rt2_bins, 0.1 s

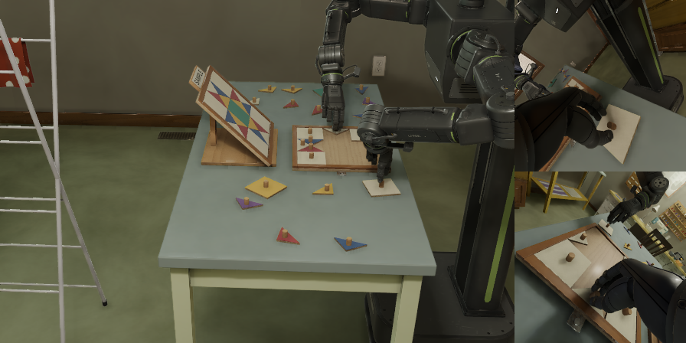R 375 -20 29, 0 0 -100, -5 100 0, 6, tips 12 29 105, 20 48 106, 5 47 106, -8 34 54, -18 33 48. L 286 289 40, 0 0 -100, 31 95 0, 25, tips 13 -21 104, 20 -58 105, 5 -58 105, -8 -34 55, -18 -33 50. Base. Camera 540 1665 797, 3 -88 -48, -100 -4 0

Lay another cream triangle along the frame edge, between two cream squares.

0 128 128 128 128 128 128 230 128 126 128 128 128 128 128 129 127 128 128 128 128 128 128 128 128 128 128 128 128 177 128 128 128 128 128 128 128 128 128 128 128 128 128 128 128 128 128 128
